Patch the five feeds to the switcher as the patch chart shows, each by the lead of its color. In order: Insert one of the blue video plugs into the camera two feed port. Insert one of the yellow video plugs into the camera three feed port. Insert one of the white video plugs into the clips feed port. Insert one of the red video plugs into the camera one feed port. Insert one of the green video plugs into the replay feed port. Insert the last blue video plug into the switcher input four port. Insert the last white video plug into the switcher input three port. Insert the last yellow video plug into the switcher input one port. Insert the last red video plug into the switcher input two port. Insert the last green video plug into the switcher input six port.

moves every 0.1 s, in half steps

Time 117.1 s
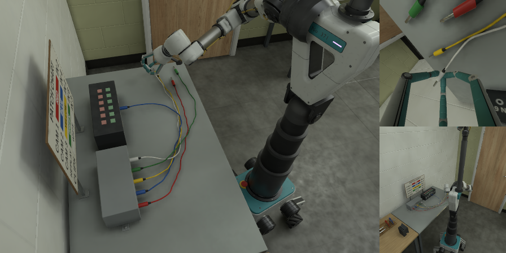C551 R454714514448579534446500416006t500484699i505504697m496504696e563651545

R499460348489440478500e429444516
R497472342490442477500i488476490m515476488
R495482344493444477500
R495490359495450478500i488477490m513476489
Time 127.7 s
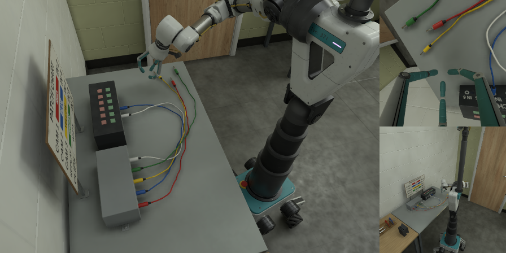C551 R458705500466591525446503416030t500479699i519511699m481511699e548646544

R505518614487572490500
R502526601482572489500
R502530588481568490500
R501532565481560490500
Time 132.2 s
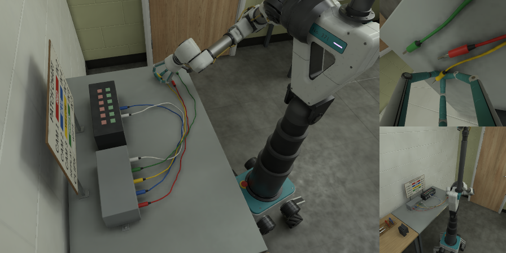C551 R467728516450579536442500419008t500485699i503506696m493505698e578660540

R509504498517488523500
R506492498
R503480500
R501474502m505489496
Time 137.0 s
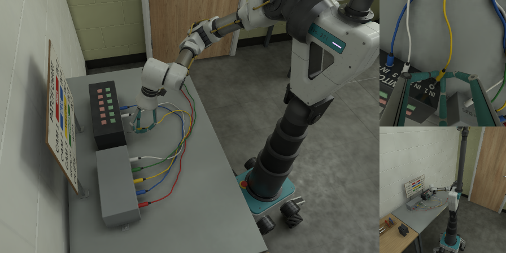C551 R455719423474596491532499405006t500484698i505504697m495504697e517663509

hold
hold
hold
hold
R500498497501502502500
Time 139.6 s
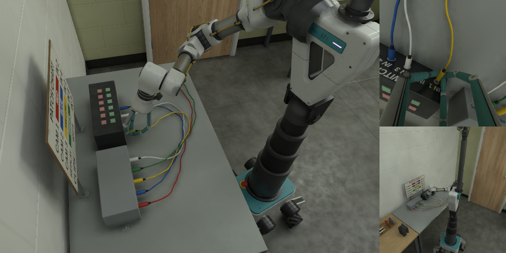C551 R448720421467594492527501404009t500483698i506505697m495505697e516665505

R514498504503488503500t500499500i501500500m499500500
R522498507507478508500
R529498509508470509500i501499500
R529498509509468511500t500500501i506501502m494501502
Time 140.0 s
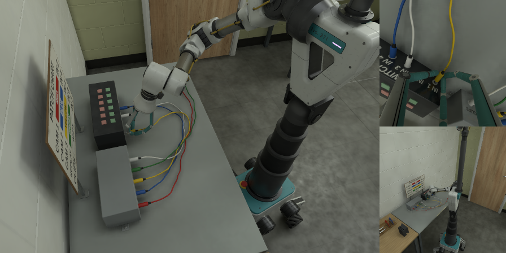C551 R450720421465593491536505407011t500481698i506506697m494506697e517663509

R529498512509466511500t500503500i499497500m501497500
R529496512509468511500t500512496i486491494m514490494
R522496510507476508500t500521492i473484487m527484487
Rt500521492i475485487m526485487
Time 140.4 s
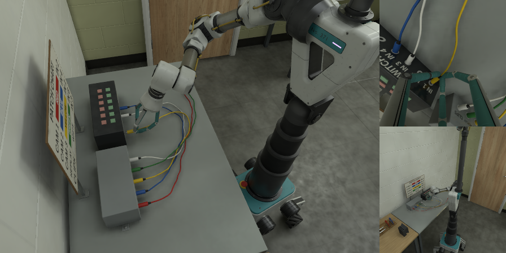C551 R454719423461591489552512415001t500487697i503502696m495502697e518659515

hold
R506498500500500500500i477487488
Rm526487487
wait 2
R503496500
R496496498
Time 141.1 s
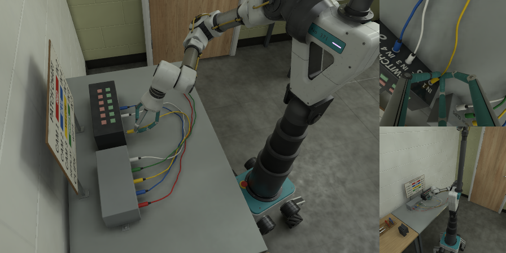C551 R454720423461591488554512417000t500488697i503501696m495501697e519659515

R488496495
R481496493m526486487
R474494491
R470492489
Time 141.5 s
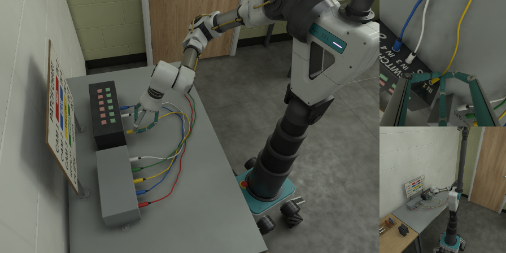C551 R452720423461592489554512417000t500489696i503502696m496502697e518659514

R467492489
R467490489
R468488490
R468488490i475484487
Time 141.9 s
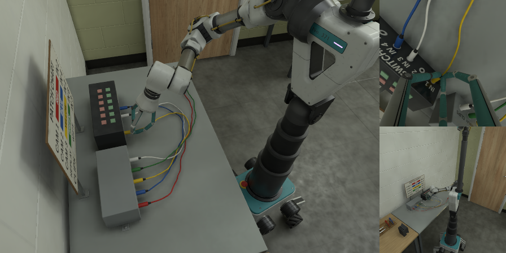C551 R450720422462592489554512416001t500490696i504504697m497503697e516660512

R471490491
R479490494
R490492498
R500492500
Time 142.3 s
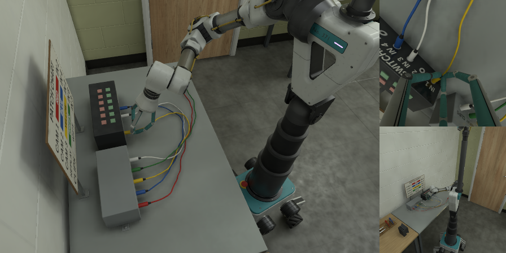C551 R450719422462592489553512416001t500490696i505504697m498504697e516660512

R510494502
hold
Rt500512496i480488490m519488490
Rt500514496i478487490m521487490
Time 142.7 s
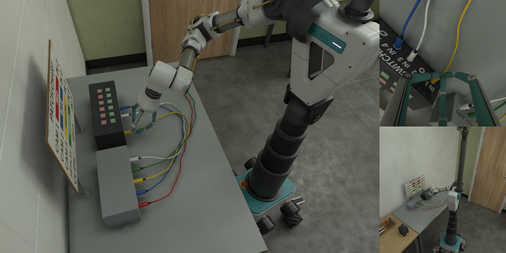C551 R451719422461591488553512416001t500489696i504503697m497502697e517659513

Rt500515495i477487489m522487489
Rt500517494i476486488m524486488
R504496502t500519493i474485486m526485486
Rt500516494i477487488m522487488
Rt500505498i492495495m508495495
R506496500t500494502i508504501m491505501
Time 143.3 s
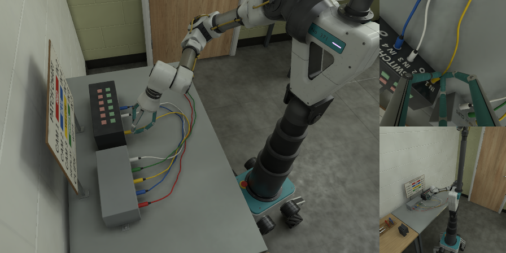C551 R451719423461591488553512416001t500489697i504503698m496503698e517659514

Rt500489503i514507502m485508502
Rt500489503i517508503
Rt500494501i513506502
Rt500499500i503502500
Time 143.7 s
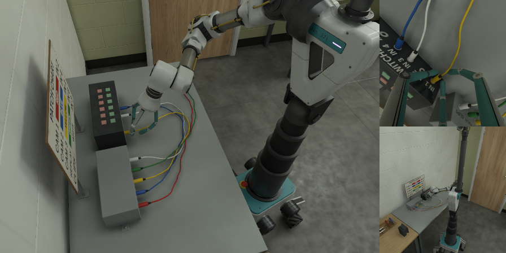C551 R451719423461591488553512416031t500478700i520512700m482511700e517659514

Ri499499500
hold
R506496500
R510490502
R516480507i499500500
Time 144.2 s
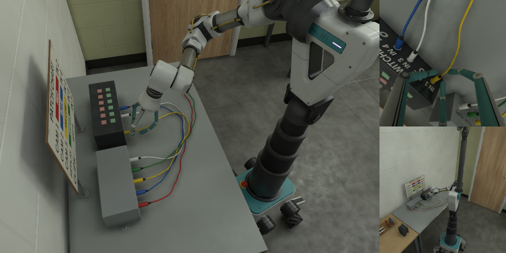C551 R452719423461591488553512416031t500478700i519511700m482511700e517659514

R527468516498508501500
R539458530495522504500
R551452554494540505500
R565450582494558508500
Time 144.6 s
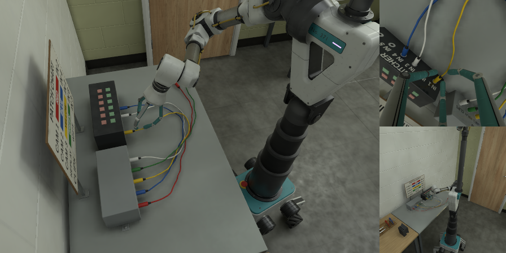C551 R457713428458590491544511411030t500478700i518511700m482511700e520657519

R571452608494568508500e553472571
R575460625494574508500
R566470620494566505500
R552482598497554503500
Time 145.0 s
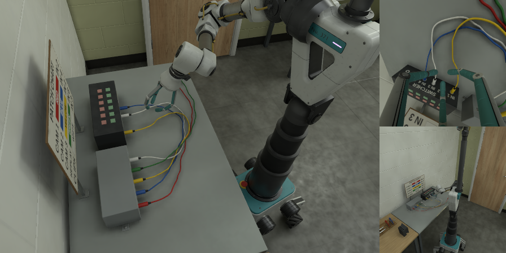C551 R468706448453588505505508400030t500478700i518511700m482511700e529651531

R537490574497540500500
R529494559499534498500e557524517
R525494557499532498500e603600482
R534498574497540497500e652658446
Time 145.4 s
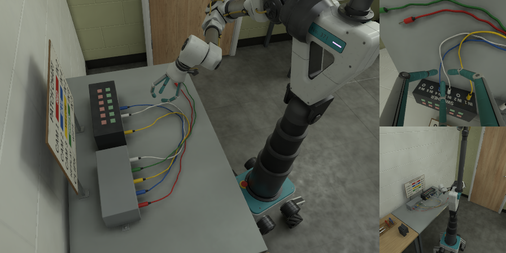C551 R474705460456589513483506402030t500478700i518511700m482511700e538654535

R542500598496552495500e666654429
R549506619495562494500e649614438
R550512629492568491500e623570456
R546522624490572488500e595542469
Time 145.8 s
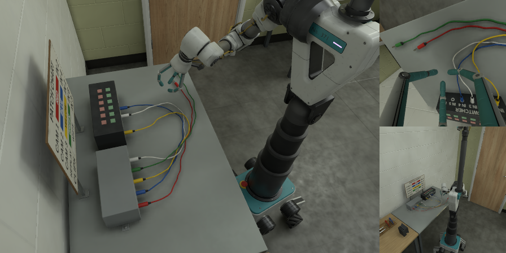C551 R481706479465591521453503412030t500478700i518511700m482511700e564675524

R539530617484572485500e571520484
R532534596481568484500e547508494
R521534571481556487500e530504498
R514530544485542492500e517502498
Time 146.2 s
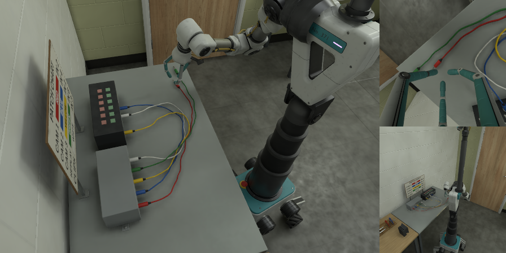C551 R488712497482596522422500437030t500478700i518511700m482511700e574678522

R505524522490526495500e510496505
R502518509e503488513
R501510502499504498500e501482520
R503504500e498482520
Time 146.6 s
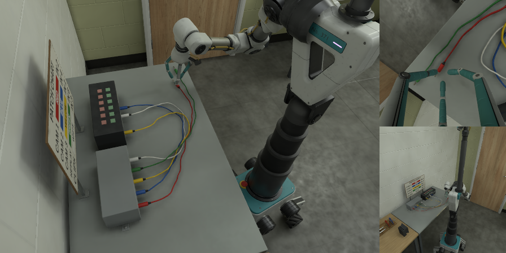C551 R489716500487597519416500446030t500478700i518511700m482511700e575677524

Re499488514
R502498499500500500500
hold
hold
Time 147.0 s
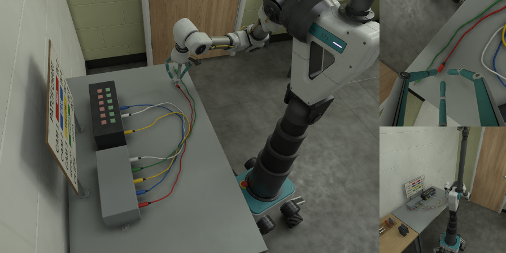C551 R489716500488597519416500446030t500478700i518511700m482511700e575676525

R502498499
hold
R502500496
hold
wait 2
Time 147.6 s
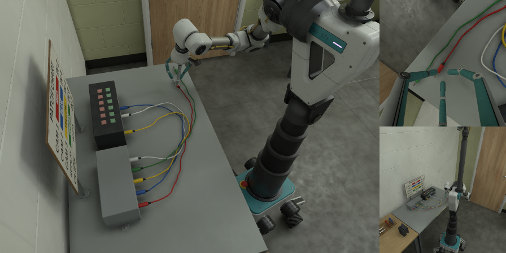C551 R489716500488597519416500446030t500478700i518511700m482511700e575676525

R501508504493500495500e502494506
R501518507487500490500e503488513
R500526513477500485500e501480523
R499530514473502484500e499474530
